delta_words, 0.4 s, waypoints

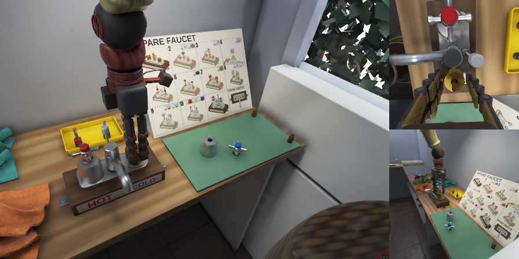R -112 387 405, 0 100 1, -51 -1 86, 46. Camera 1350, 5 62 78, 100 -9 0

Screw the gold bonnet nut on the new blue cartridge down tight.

R up 1 ccw 51 close 14
